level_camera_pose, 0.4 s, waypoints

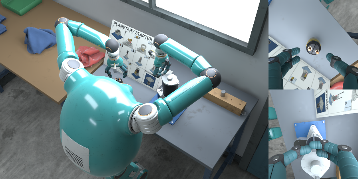R 50 1243 1104, 0 100 0, 66 0 75, 2, tips 0 -12 130, 12 0 128, -12 14 132. L -202 1344 1205, 0 100 1, -100 0 -3, 62, tips 0 40 146, 12 -39 147, -12 -39 147. Base. Camera 1465, -6 78 63, 100 8 0
R513811526500600500566500575002t500500500i500500500m500500500 L449836551500600501400500497062t500500500i500500500m500500500 B500500500

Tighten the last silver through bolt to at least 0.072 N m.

R513811526500600500566500575019t500493499i500517502m500504499 L449836551500600501400500497063m500499500
